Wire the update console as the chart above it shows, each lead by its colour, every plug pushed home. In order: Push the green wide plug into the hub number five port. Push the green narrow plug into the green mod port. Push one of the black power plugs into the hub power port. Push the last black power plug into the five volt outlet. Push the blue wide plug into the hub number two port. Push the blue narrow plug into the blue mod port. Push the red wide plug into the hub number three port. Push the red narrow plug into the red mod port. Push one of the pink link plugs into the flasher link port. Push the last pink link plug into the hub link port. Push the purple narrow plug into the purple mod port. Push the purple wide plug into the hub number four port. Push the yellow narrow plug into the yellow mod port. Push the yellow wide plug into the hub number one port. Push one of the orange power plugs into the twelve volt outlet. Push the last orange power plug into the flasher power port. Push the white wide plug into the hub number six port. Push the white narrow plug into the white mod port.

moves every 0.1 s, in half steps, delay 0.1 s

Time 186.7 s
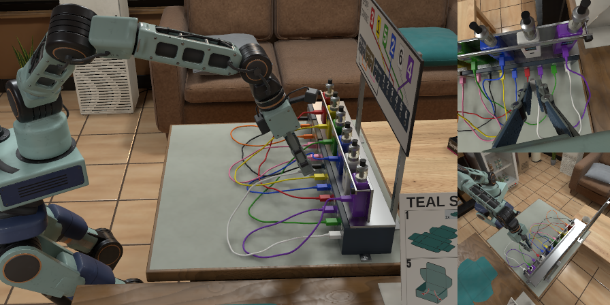C531 R542668514542591503508500400012e429586506

R549518501498512499500
R533514503
R514508502
hold
R500500500
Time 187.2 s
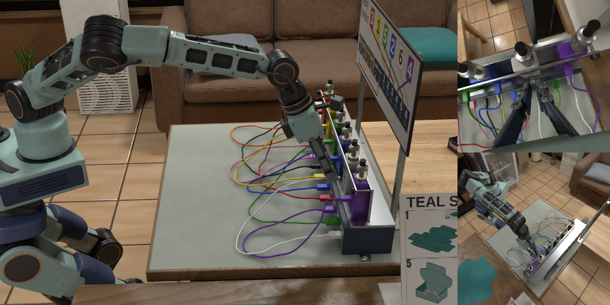C531 R552671514543590499500499400012e437590509

hold
hold
R504500502
R507500503
R508502501
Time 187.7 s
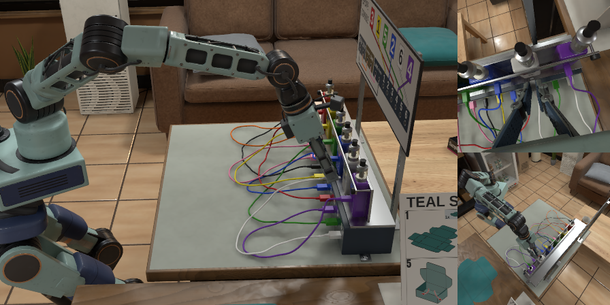C531 R553671514543590499500499400012e437591510

R506502500
R507500499
R509500499
R515500500
R519500501
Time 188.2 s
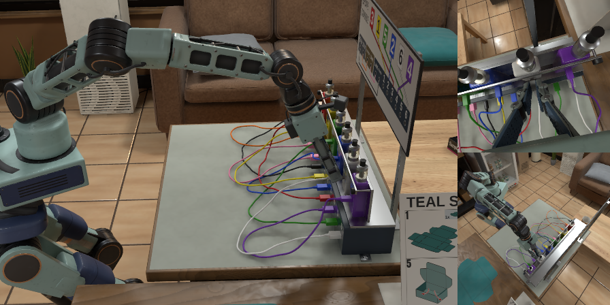C531 R554671514542591499500499400012e439593510

R523500501
R523500501
hold
hold
hold
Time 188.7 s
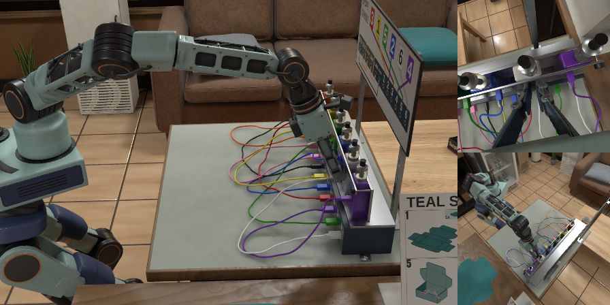C531 R556671514541591499500499400012e441595511

R508500501
R502502501500498494510
R500500500500498496508
R500500500501500498500
hold
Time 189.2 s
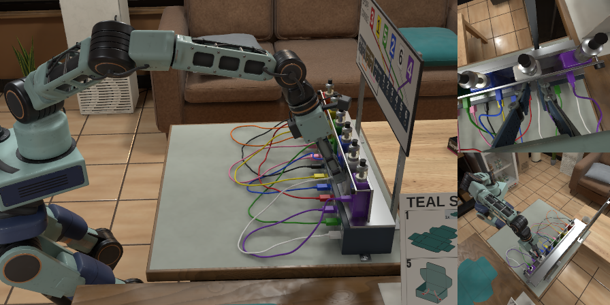C531 R556671515543590499501499400020e440593510

R499498502
R491486501
R476472501
R454458502500500504500
R435452505499500508500
